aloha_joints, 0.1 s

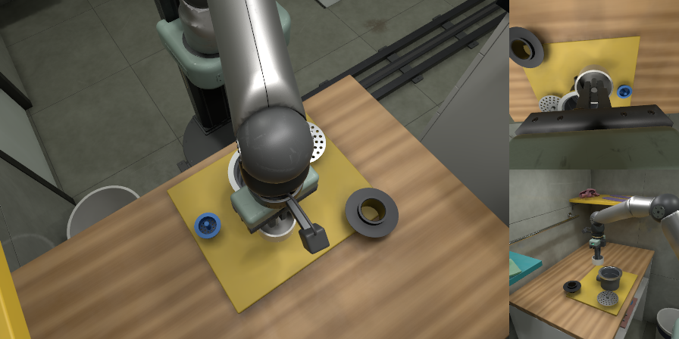R joints 14 31 -7 81 4 68 -22, 586 -185 152, 1 0 -100, 0 -100 0, 10. Torso joints 438. Camera 725 -283 675, -39 20 -90, 56 83 -6
[0.238, 0.540, -0.131, 1.419, 0.072, 1.180, -0.377, 0.10, 0.438]

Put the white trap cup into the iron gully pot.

[0.218, 0.421, -0.133, 1.590, 0.058, 1.133, -0.364, 0.00, 0.438]
